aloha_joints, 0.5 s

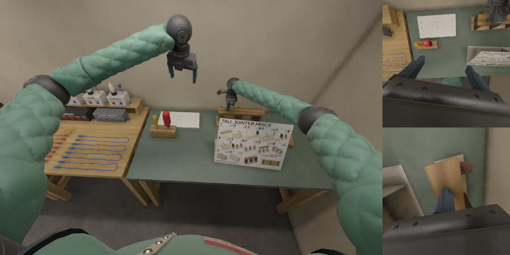R joints 69 26 -82 58 74 -78 -58, 987 -212 160, 0 0 -100, 100 1 0, 0. L joints 79 35 -68 111 -108 103 53, 767 84 524, 26 0 -97, -26 -96 -7, 100. Torso joints 904. Base. Camera 145 6 862, 67 4 -74, 7 -100 0
[1.381, 0.618, -1.184, 1.934, -1.890, 1.795, 0.933, 0.91, 1.209, 0.447, -1.430, 1.009, 1.299, -1.370, -1.012, 0.00, 0.904, 0.000, 0.000, 0.000]

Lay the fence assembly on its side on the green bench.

[1.380, 0.613, -1.187, 1.914, -1.892, 1.790, 0.920, 0.91, 1.191, 0.421, -1.431, 0.951, 1.295, -1.347, -1.042, 0.00, 0.903, 0.000, 0.000, 0.000]
